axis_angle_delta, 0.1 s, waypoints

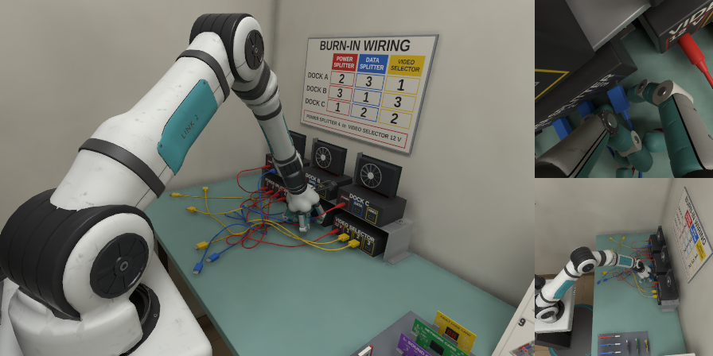R 703 276 824, 50 3 -86, -86 0 -50, 39, tips 0 28 99, 19 -6 146, 16 22 108, -16 22 108, -20 -6 147. Base. Camera 51 -343 1305, 56 75 -36, 81 -58 6

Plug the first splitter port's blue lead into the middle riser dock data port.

position: -1.1 0.1 -0.3; rotation: -0.54 -0.82 -0.17 2.2; gripper: 3.8; thumb: 0.0 -0.1 0.0; index: 0.0 0.0 -0.1; middle: 0.0 0.0 0.0; ring: 0.0 0.0 0.0; little: 0.0 0.1 0.0
base: 0.0 0.0 0.0
